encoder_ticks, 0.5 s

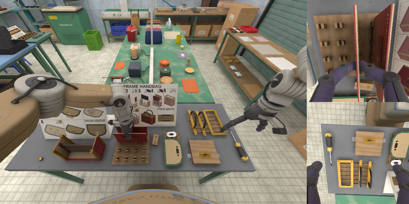R joints 122 54 -127 120 -72 10 62, 332 -363 302, 0 0 -100, 0 100 0, 126, tips 0 -74 146, 0 74 147. L joints 80 6 -114 73 -63 -3 -22, 398 129 120, 0 0 -100, 100 0 0, 0, tips 0 7 145, 0 -7 146. Torso joints 666. Base. Head 0 48. Camera 95 -2 733, 67 0 -74, 0 -100 0
3432,2661,603,3409,1231,2163,2748,126,0,-74,146,0,74,147,2959,2120,755,2876,1326,2016,1796,0,0,7,145,0,-7,146,666,0,0,2048,2047,2593

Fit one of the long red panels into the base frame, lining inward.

3428,2661,602,3409,1234,2160,2748,126,0,-74,146,0,74,147,3046,2151,792,2982,1263,2049,1861,0,0,-9,136,0,18,131,667,0,0,2048,2048,2593
